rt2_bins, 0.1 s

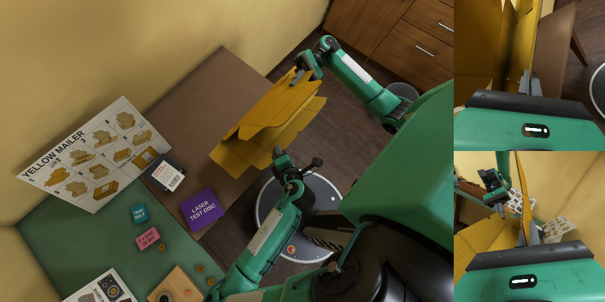R 429 -159 1051, -10 99 9, 79 2 61, 3. L 324 25 963, 66 -51 -56, -66 -2 -75, 3. Base. Camera 267 288 1694, 24 -18 -95, -72 -70 -6

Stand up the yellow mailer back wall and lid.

0 134 128 130 128 139 128 255 131 128 125 127 146 129 254 128 128 128
